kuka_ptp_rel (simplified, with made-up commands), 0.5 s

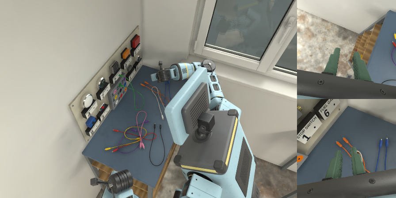R joints 145 62 -100 112 58 -96 90, 576 -421 196, 51 -49 -70, -70 -71 -1, 19. L joints 130 72 -50 114 90 -116 48, 450 415 294, 41 8 -91, 18 -98 -1, 28. Torso joints 311. Base. Camera 177 586 1279, 25 -57 -78, -91 -42 1

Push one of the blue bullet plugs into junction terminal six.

R: PTP_REL {A1 -9.63, A2 10.09, A3 -3.52, A4 1.23, A5 -9.39, A6 1.09, A7 10.23}
L: PTP_REL {A1 0.06, A2 -0.02, A3 0.02, A4 -0.02, A5 0.02, A6 -0.05, A7 0.00}
